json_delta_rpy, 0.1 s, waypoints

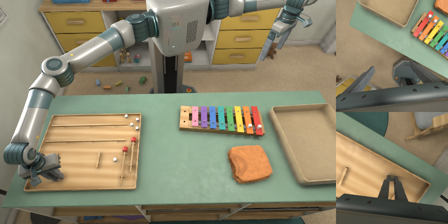R 534 -805 803, 0 0 -100, -4 -100 0, 15. L 431 332 1027, 0 0 -100, 24 -97 0, 128. Base. Camera 960 -454 1658, -53 22 -82, 40 92 -1

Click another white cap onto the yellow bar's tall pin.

{"right": {"position": {"x": 1.0, "y": 5.2, "z": 49.1}, "rotation": {"roll": 0.5, "pitch": 0.3, "yaw": -0.5}, "grip": 0.07}, "left": {"position": {"x": 0.1, "y": 0.0, "z": 0.0}, "rotation": {"roll": -0.1, "pitch": 0.0, "yaw": -0.6}}, "base": {"forward": 0.0, "left": 0.0, "turn_left": -0.1}}
